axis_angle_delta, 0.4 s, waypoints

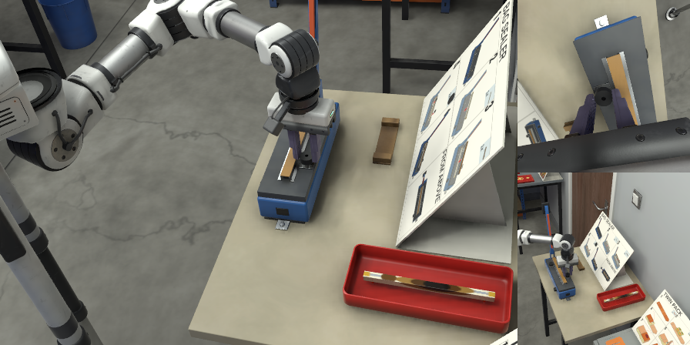R 650 -225 98, 1 1 -100, -63 77 0, 26. Base. Camera 224 -1037 941, 27 67 -69, 86 -48 -14

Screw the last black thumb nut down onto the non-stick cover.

position: -0.1 0.0 0.1; rotation: 0.01 0.01 -1.00 55.5; gripper: 1.8
base: 0.0 0.0 0.0
